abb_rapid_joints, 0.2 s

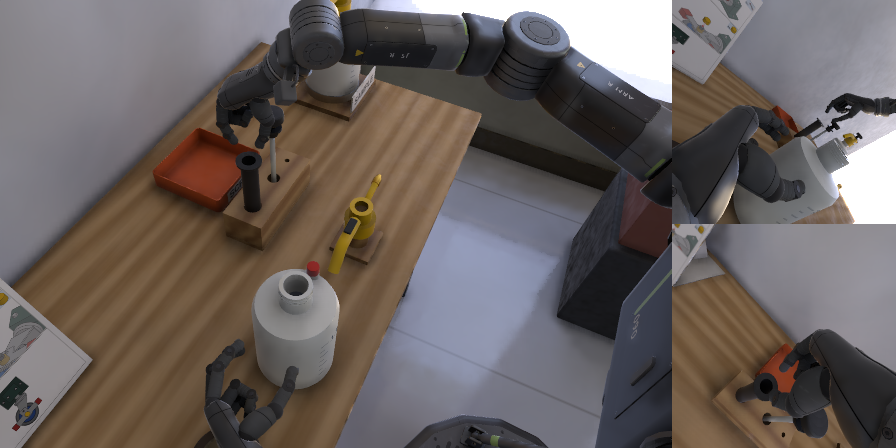R joints 103 19 -92 55 -95 61 -159, 687 -103 235, 0 0 -100, 95 30 0, 14, tips 14 26 125, 16 68 126, 6 43 74, -10 41 65, -22 39 59. L joints 14 51 -21 103 136 -26 6, 484 178 151, 6 -100 0, -100 -6 0, 64, tips 15 -7 125, 24 -86 125, 6 -86 125, -10 -40 66, -21 -39 59. Torso joints 284. Base. Camera 299 421 821, 24 -58 -78, -89 -45 6
T_ROB_R: MoveAbsJ [102.6,18.9,-92.5,54.5,-95.1,60.9,-158.8], vmax, fine, tool0;
T_ROB_R: g_MoveTo 14.5;
T_ROB_R: Set_thumb [14.3,26.0,124.7];
T_ROB_R: Set_index [15.6,67.7,125.6];
T_ROB_R: Set_middle [6.1,43.1,74.3];
T_ROB_R: Set_ring [-9.8,40.8,65.4];
T_ROB_R: Set_little [-21.6,39.4,59.4];
T_ROB_L: MoveAbsJ [13.6,50.7,-21.4,103.2,135.6,-25.8,6.1], vmax, fine, tool0;
T_ROB_L: g_MoveTo 64.4;
T_ROB_L: Set_thumb [15.1,-6.8,124.5];
T_ROB_L: Set_index [23.9,-85.9,125.3];
T_ROB_L: Set_middle [6.1,-86.3,125.5];
T_ROB_L: Set_ring [-9.8,-40.1,65.8];
T_ROB_L: Set_little [-21.1,-38.9,59.4];
Set_torso [284.2];
Set_base [0.0,0.0,0.0];

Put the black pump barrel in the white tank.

T_ROB_R: g_MoveTo 24.5;
T_ROB_R: Set_thumb [14.3,17.0,125.7];
T_ROB_R: Set_index [15.6,78.7,127.6];
T_ROB_R: Set_middle [5.1,44.1,85.3];
T_ROB_R: Set_ring [-9.9,40.7,65.5];
T_ROB_R: Set_little [-21.5,39.1,59.3];
T_ROB_L: Set_thumb [15.2,-6.6,124.5];
T_ROB_L: Set_index [23.8,-85.4,125.3];
T_ROB_L: Set_middle [6.1,-86.9,125.5];
T_ROB_L: Set_ring [-9.8,-40.3,65.8];
T_ROB_L: Set_little [-20.9,-38.9,59.5];
Set_base [0.0,0.1,0.0];
